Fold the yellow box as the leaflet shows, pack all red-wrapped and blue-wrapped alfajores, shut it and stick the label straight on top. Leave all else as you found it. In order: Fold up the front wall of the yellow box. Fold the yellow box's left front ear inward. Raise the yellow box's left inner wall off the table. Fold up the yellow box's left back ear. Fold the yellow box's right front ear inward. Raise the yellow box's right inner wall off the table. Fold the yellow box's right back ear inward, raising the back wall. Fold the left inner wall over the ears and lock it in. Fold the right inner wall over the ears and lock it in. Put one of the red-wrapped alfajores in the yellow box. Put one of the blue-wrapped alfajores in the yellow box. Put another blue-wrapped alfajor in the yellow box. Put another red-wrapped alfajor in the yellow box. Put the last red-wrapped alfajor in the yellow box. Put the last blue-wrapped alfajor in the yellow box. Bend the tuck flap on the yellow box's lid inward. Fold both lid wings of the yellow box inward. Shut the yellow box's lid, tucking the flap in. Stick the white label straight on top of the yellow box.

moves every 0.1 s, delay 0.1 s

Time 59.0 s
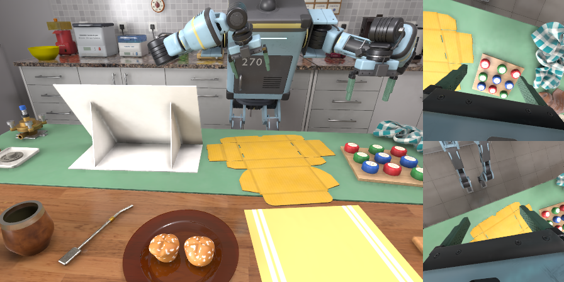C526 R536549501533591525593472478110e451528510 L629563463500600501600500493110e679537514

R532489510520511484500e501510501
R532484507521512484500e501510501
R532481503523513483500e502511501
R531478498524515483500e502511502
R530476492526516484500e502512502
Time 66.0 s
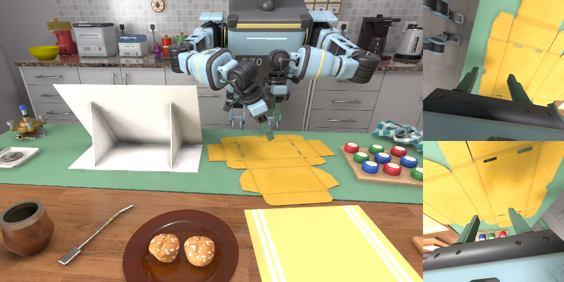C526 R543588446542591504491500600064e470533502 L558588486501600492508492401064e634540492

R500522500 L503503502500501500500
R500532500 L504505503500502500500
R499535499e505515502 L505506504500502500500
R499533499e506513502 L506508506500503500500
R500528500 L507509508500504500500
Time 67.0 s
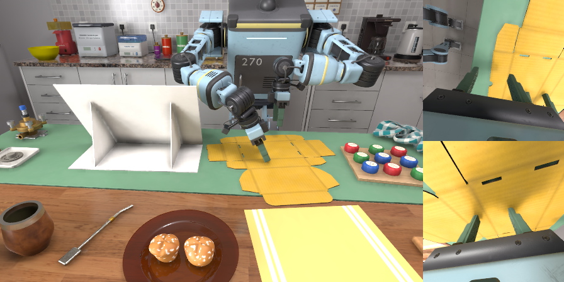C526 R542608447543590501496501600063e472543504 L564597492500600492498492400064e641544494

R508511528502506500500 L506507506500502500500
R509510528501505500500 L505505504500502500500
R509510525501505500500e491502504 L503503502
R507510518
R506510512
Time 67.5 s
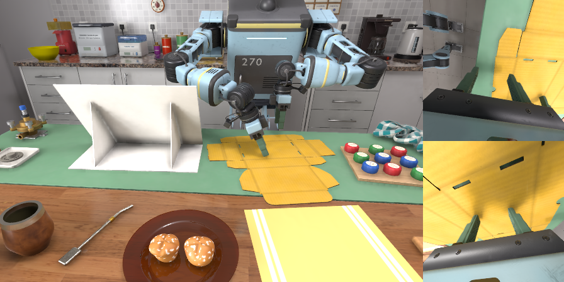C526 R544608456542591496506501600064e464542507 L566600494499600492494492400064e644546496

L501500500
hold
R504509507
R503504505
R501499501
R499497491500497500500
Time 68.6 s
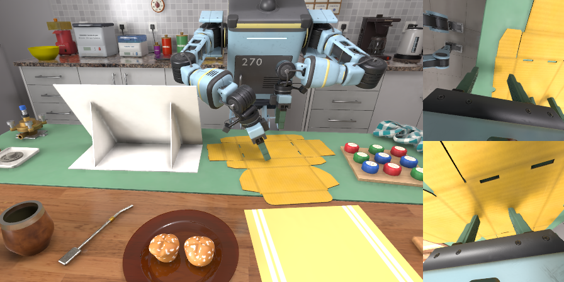C526 R543607447542591504492499600064e471543504 L567599494499600492495492400064e644546496

R502509507499502500500
R503510514500504500500
R505510521501505500500e487501504 L500501499
R507511525501505501500
R508511526501505501500
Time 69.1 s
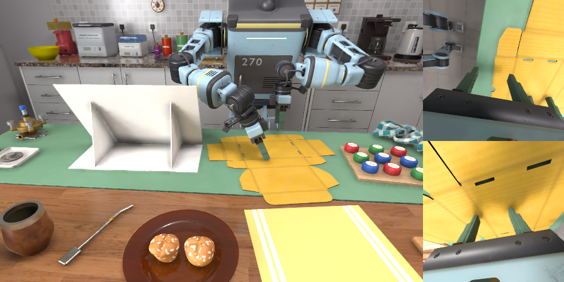C526 R543608450542591500498501600063e469543505 L566600494500600492495492400064e644546496

R509511527501505500500
R509511526501504499500
R509511524502504499500
R508511518
R506511512501501500500
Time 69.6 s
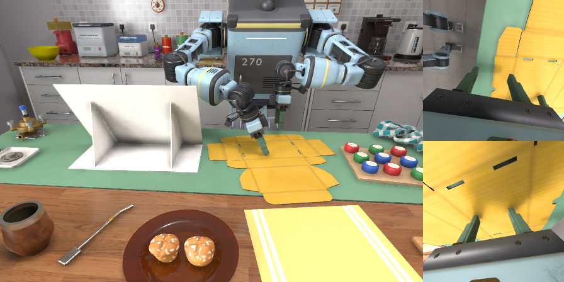C526 R545608458542591497505501600063e463542507 L566600494500600492495492400064e644546496

R505510509
hold
L499501498
R503505505 L493503492500496500500
R501500501 L487506486500492500500
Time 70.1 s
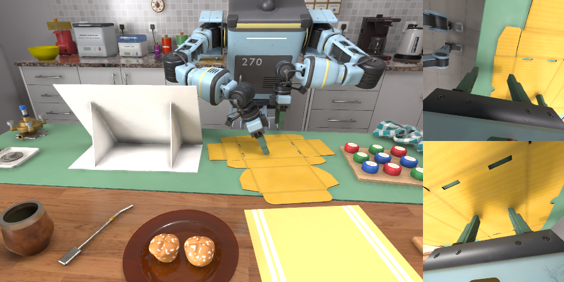C526 R545608459542591497506501600064e463542507 L566600494500600492495492400064e643546496

R499497492500498500500 L484514483500491500500
R496495482499495500500 L485522484500492500500
R494496475500492500500 L491523490500495500500
R495499473500491500500 L497518495
R497504480500494500500 L500510499
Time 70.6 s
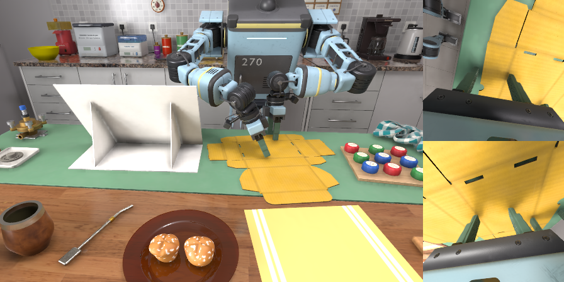C526 R543607451542591502496500600064e467542505 L559609486501600493508492401064e635550495

R498510491500497500500 L501508499
R498514496
R499514498499500500500e502503500
R499515498
hold
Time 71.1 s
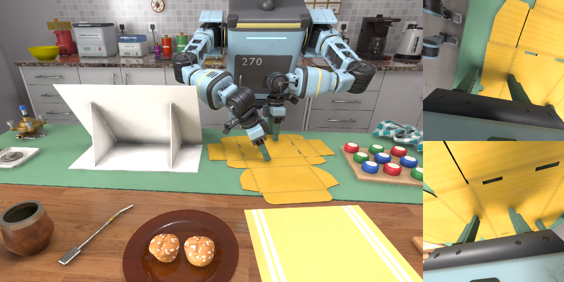C526 R543608448543590504492500600065e473543504 L559609486501600493508493401064e635551496

hold
R499515501 L501505492e501497499
R499516504 L502503486
L503503483
L502502486
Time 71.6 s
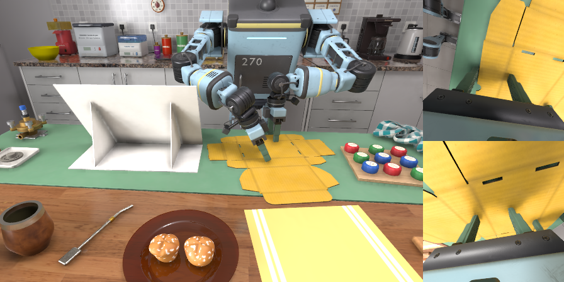C526 R543608448543590503492500600064e472543504 L559609484501600495508495400065e635550495

hold
L502501488
L502499488
L502497488
L502493487
L502490486
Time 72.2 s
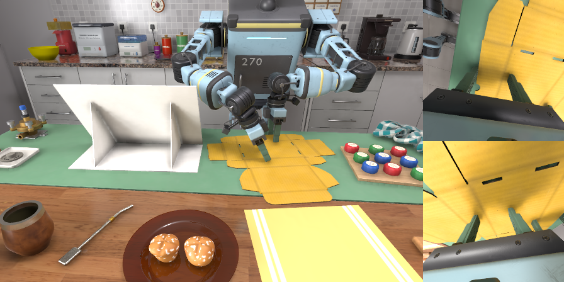C526 R543608448543590503492500600064e472543504 L559608484501600496508496400066e635550495

L503488485
L502487484
L502488484497499500500
L500492494
L500496505
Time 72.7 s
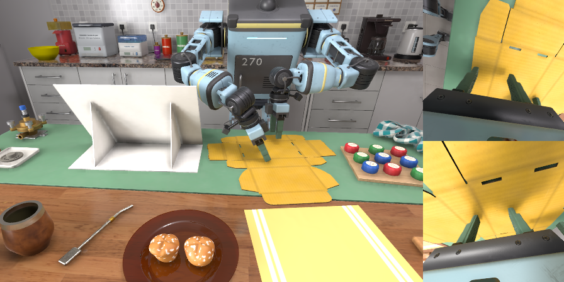C526 R543608448543590503492500600064e472543504 L560602479501600493509493401064e636546494

L498503516
L498513516
L499519511
L499516504
L500509499
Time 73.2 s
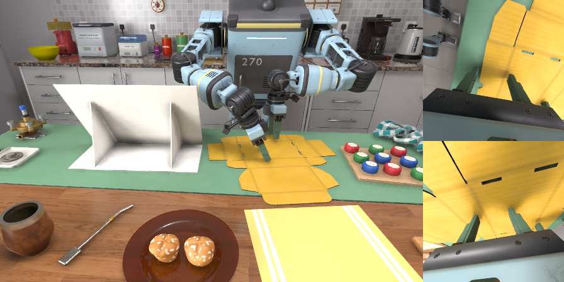C526 R543608448543590503492500600064e472543504 L559607485501600492508492401064e636549495

L500504498
hold
L500501499
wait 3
L500502498
hold
hold
L500504499
L501506500500501500500
L501507500
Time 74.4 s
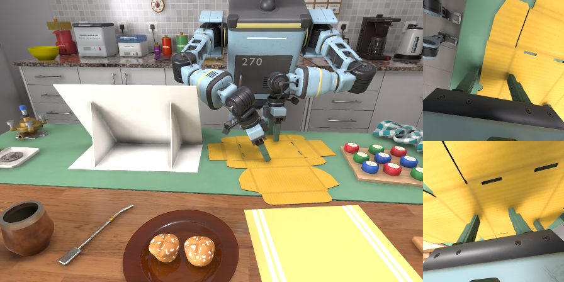C526 R543608448543590503492500600064e472543504 L559609485501600493508493401064e635550496

hold
hold
R499517504 L502505494
R499518504 L502504487
R499518504500501502500 L503504484
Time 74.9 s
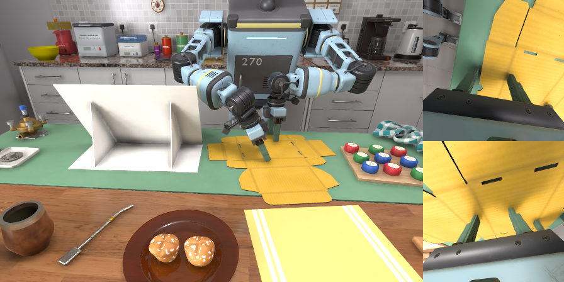C526 R543608448543590503492500600064e472543504 L559609485500600494508494400065e636550496

L502503485
hold
R500518505500500501500 L503502486
L503500486e502494498
L503498486
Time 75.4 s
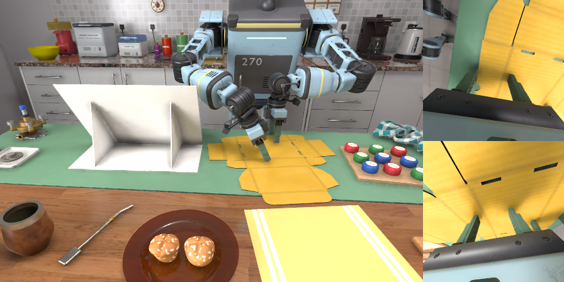C526 R543608448543590503493500600064e472543504 L559609483500600496507496400066e635550495

L503494486
L503491485
L503489483
L503488481
L502489481
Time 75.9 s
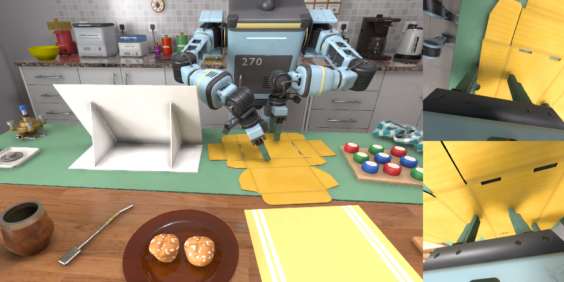C526 R543608448543590503493500600064e472543504 L560606483501600496507496400066e636548495

L500493493
L499496506
R500518504 L498503517
L499513517
L499518510
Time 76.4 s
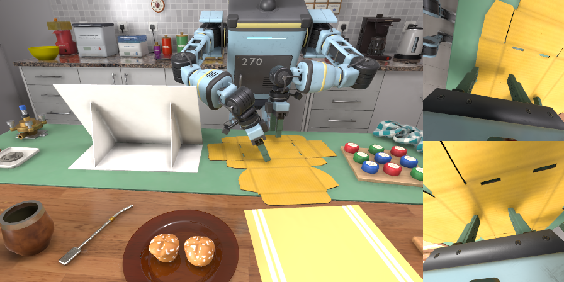C526 R543608448543590503493500600064e472543504 L560603482501600493508493401064e636547494

L500516503
L500510499
L500504498
hold
L500502498
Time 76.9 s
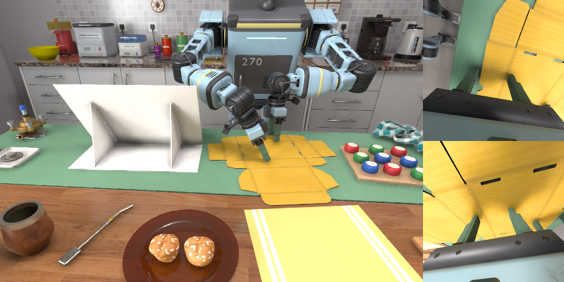C526 R543608448543590503493500600064e472543504 L560609484501600493508493401064e636550495

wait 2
L501504499499501500500
L501506500
L501507500500501500500
hold
L502507500
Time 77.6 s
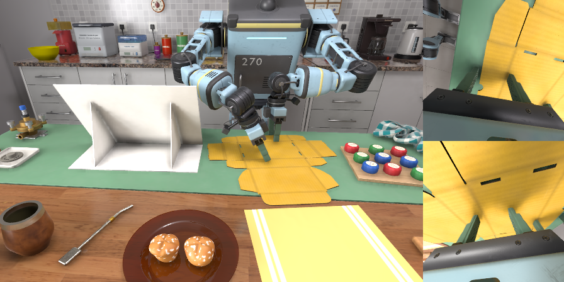C526 R543608448543590503493500600064e472543504 L560609484500600493506493400064e636550495

hold
L502506499
R499519504 L502505493
R499519504500501502500 L503504487
L503503482
L503503483
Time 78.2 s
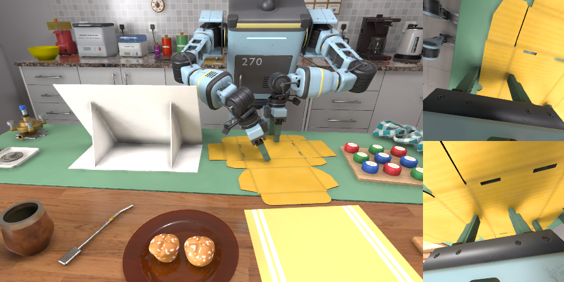C526 R543608448543590503493500600064e472543504 L560609483500600494506494400065e636550495

hold
L503502485
L503500485
L503497485
L503494484
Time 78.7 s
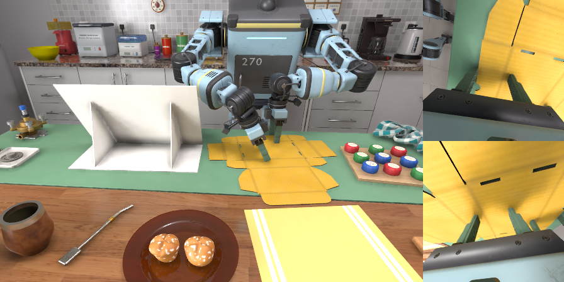C526 R543608448543590503494500600064e472543504 L560609483500600497505497400066e636550495

L502492485
L502490484
L502488482e501488496
L502489480
L502491481
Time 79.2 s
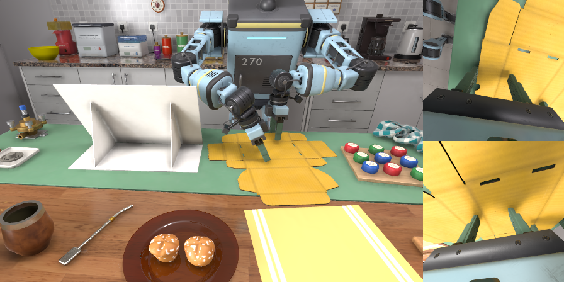C526 R542608448543590502494500600064e472543504 L560605481500600496505496400066e636547494

L501496491
L500503504
L500513509
L500519509
L500516503
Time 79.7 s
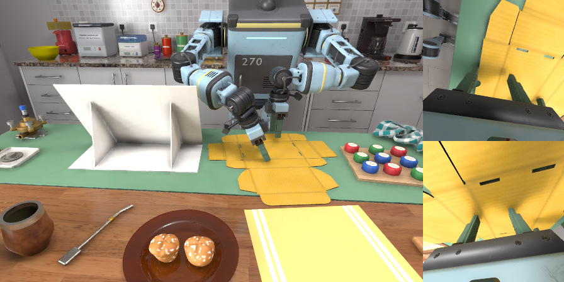C526 R542608448543590503494500600064e471543504 L560604483500600493506493400064e636547494

L500510499
hold
hold
L501502493
L501502488500501500500
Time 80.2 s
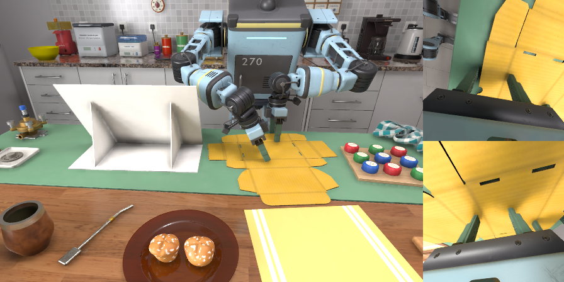C526 R542608448543590503494500600064e472543504 L560609484500600492506492400064e636549495

L501498487
L501492489
L501487486
L502486484
L502485481
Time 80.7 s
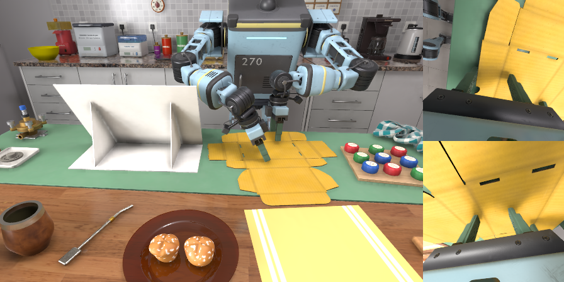C526 R542608448543590503494500600064e472543504 L560606481500600494504494400065e636548495

L502485477
L503488470
L503494465
L503502466e495492496
L502507470
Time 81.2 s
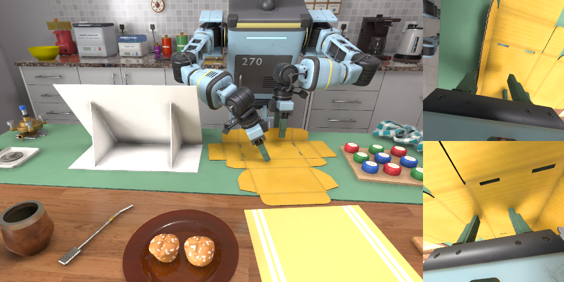C526 R542608448543590503494500600064e472543504 L561598470500600494505494400065e635543493

L502513474
L501517479
L501518485
L501521487
R500519505500500501500 L501524488
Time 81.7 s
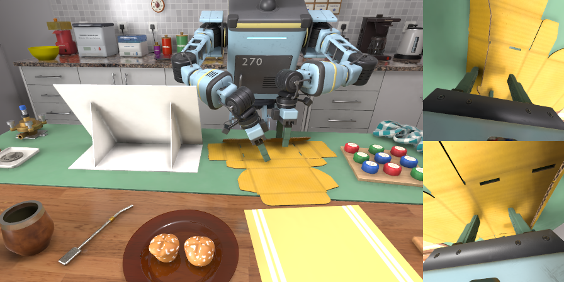C526 R542608448543590502494500600064e472543504 L561602461500600495505495400065e632543492

L501526490
L501525491
hold
L501523492
hold
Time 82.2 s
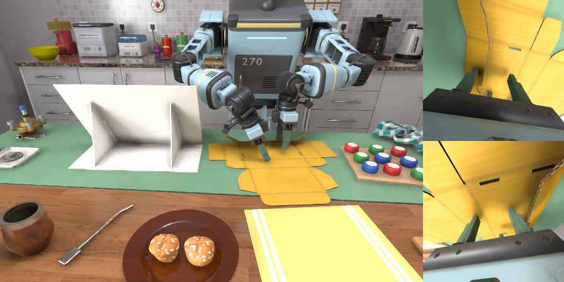C526 R542608448543590502494501600064e472543504 L561603460500600497504497400065e631543492

hold
hold
hold
hold
hold
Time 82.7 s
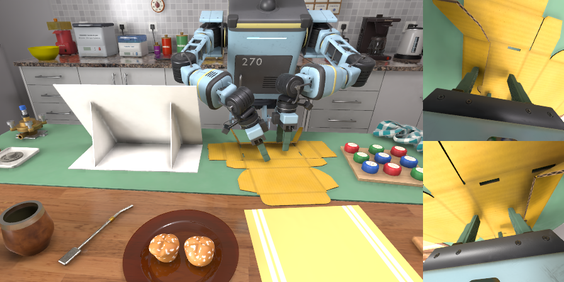C526 R542608448543590502494500600064e471543504 L562605459500600496505496400065e631544492

hold
hold
hold
hold
L500505500
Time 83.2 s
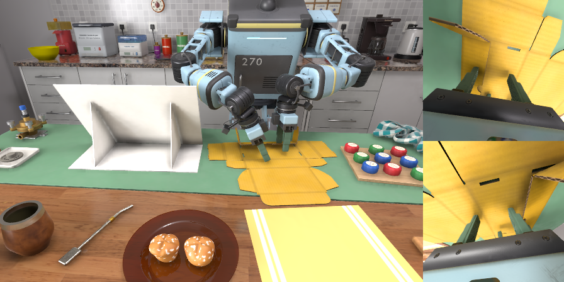C526 R542608448543590502494500600064e471543504 L562605459500600495505495400065e631544492

L500495505
L500486517
L503482528499498500500
L516494532501493500500
L528507529502487500500e532505509
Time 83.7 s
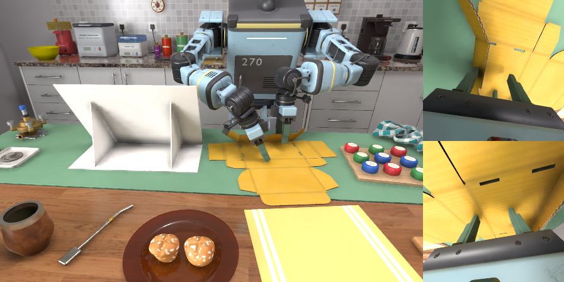C526 R542608448543590502494500600064e471543504 L562600466501600493506493400064e635543493

L531510522502484500500
L529506515501483500500
L527505511500482500500
L527505509500483500500
L530504501501485500500
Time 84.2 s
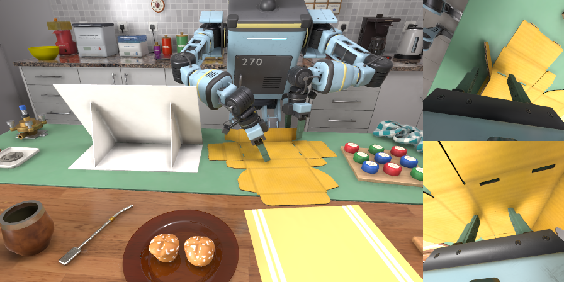C526 R542608448543590502494500600064e471543504 L578602478502600495535494406064e651546498

L533503491501487500500
L528502479500488500500
L520502470500488500500
L507501467501486500500e494495495
L495501468501484500500
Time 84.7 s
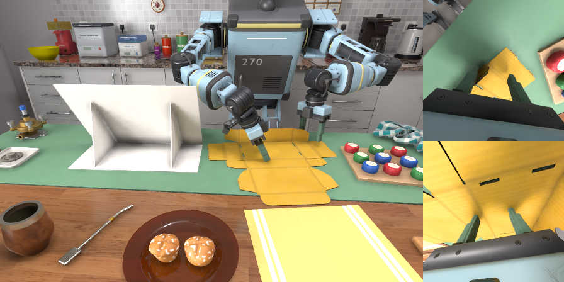C526 R542608448543590502494500600064e471543504 L592603471503600495557495418064e661545503

L482504475500484500500
L473507485500483500500
L465508496498483501500
L453510500497482502500
R498503497501500499500 L513503499503503496500 B500500501
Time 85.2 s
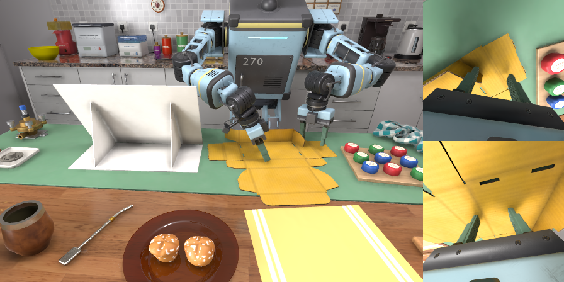C526 R542608448542591502494501600064e472543504 L586603463504600497578495438064e651546498

hold
hold
hold
hold
R501507499499501500500 L500502501499502500500
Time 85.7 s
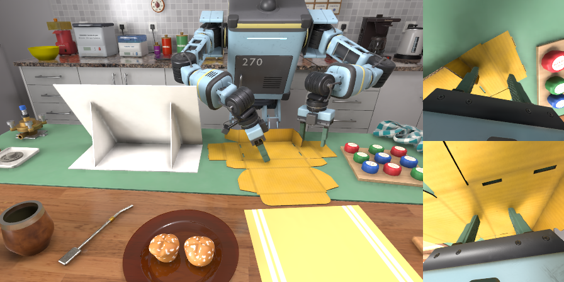C526 R542608447543590503494500600064e472543504 L589603462506600500577495436064e653546499

R501511497 L501502501499503500500
R502515496 L501502501499504500500
R503518495 L501503500499505500500
R503519495499501501500 L502503499499505500500
L501504499500504500500
